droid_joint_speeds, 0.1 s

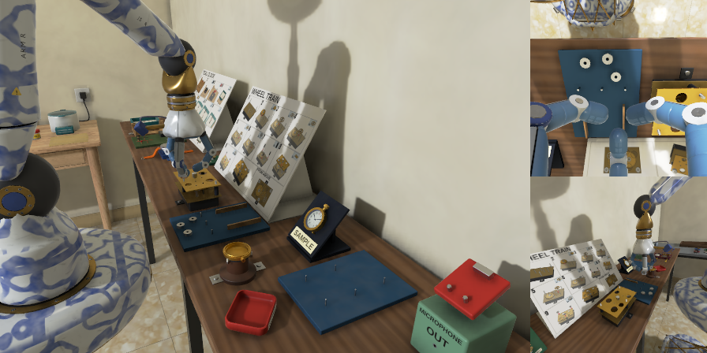R joints -4 4 26 124 -3 52 -28, 354 161 996, 0 -1 -100, 50 86 0, 20, tips 0 -20 132, 15 8 132, -15 8 132. Torso joints 523. Base. Camera 189 -604 1303, 39 84 -38, 90 -43 -1

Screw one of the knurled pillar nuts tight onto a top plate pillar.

[0.02, 0.06, -0.02, 0.12, -0.02, -0.16, -0.03, 0.86, 0.000, 0.000, 0.000, 0.012, 0.011, 0.011, -0.011, 0.012, 0.009, 0.000, 0.000, 0.000, 0.00]
